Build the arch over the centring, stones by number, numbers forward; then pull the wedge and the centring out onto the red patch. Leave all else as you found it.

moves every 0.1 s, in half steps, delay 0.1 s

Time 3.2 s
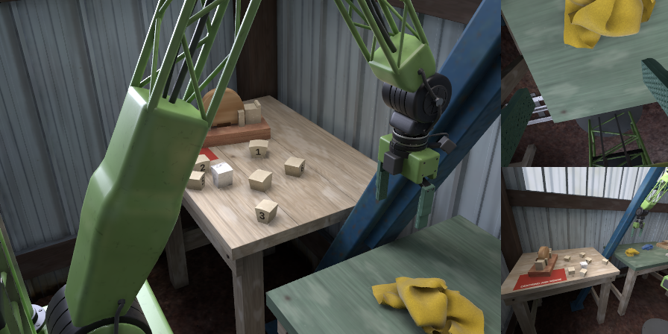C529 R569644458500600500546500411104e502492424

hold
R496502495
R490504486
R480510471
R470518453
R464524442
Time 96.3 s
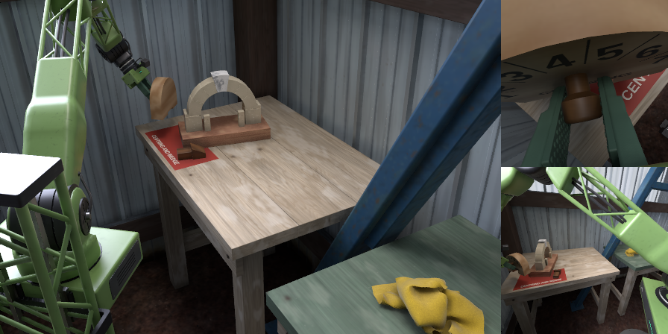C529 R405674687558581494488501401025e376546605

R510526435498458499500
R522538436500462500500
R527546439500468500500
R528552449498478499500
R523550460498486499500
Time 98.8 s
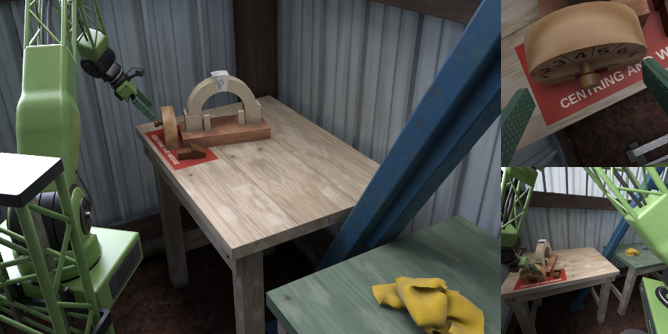C529 R404668665557581515524501403104e375524587

R489438498
R494456498
R497478501
hold
R502500501
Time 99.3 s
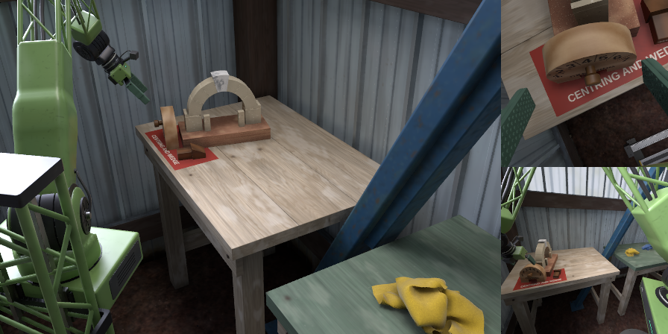C529 R402658665557581515524501403104e375519581

hold
hold
hold
hold
hold
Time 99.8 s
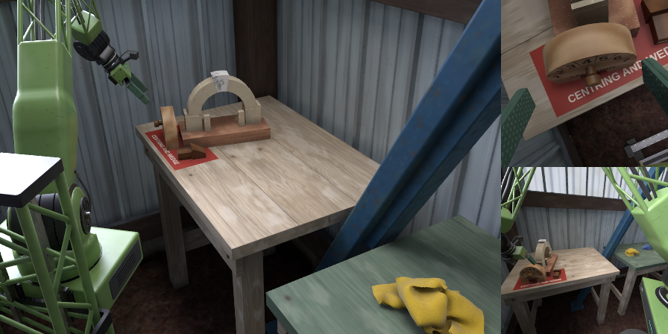C529 R402658665557581515524501403104e375519581

hold
hold
hold
hold
hold
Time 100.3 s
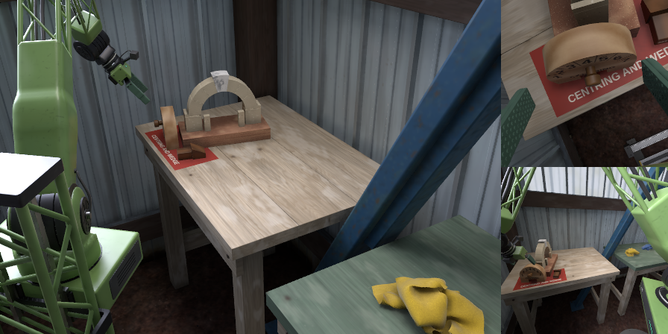C529 R402658665557581515524501403104e375519581

done
